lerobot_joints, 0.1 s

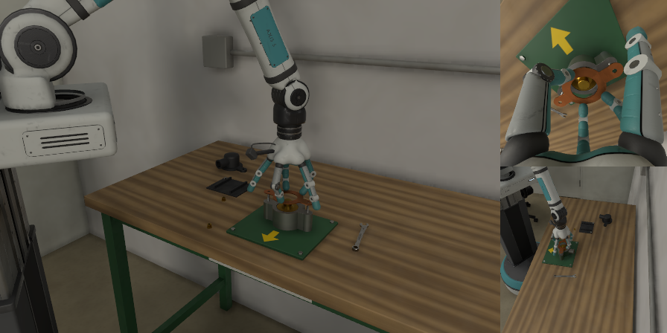R joints -4 47 106 0 26 -32, 564 40 97, 1 0 -100, 81 59 0, 62, tips 0 -36 147, 93 -31 144, 24 33 147, -24 32 147, -93 -31 144. Torso joints 866. Base. Camera 159 -820 546, 31 88 -37, 94 -34 -1
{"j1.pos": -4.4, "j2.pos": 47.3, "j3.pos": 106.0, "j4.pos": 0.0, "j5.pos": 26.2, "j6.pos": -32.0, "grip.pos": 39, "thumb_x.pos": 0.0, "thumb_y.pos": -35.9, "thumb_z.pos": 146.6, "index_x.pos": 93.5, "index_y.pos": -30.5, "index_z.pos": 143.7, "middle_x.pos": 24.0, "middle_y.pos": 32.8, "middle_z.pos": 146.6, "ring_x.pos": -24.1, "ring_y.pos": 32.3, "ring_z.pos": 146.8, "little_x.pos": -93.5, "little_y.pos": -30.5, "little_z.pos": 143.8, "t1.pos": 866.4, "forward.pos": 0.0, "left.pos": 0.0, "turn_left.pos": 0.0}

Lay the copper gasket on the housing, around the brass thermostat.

{"j1.pos": -4.3, "j2.pos": 48.0, "j3.pos": 106.1, "j4.pos": 0.2, "j5.pos": 25.2, "j6.pos": -32.6, "grip.pos": 30, "thumb_x.pos": 0.0, "thumb_y.pos": -25.2, "thumb_z.pos": 142.9, "index_x.pos": 93.4, "index_y.pos": -30.5, "index_z.pos": 143.8, "middle_x.pos": 17.6, "middle_y.pos": 24.0, "middle_z.pos": 143.7, "ring_x.pos": -17.1, "ring_y.pos": 23.7, "ring_z.pos": 143.9, "little_x.pos": -93.4, "little_y.pos": -30.5, "little_z.pos": 143.8, "t1.pos": 866.4, "forward.pos": 0.0, "left.pos": 0.0, "turn_left.pos": 0.0}
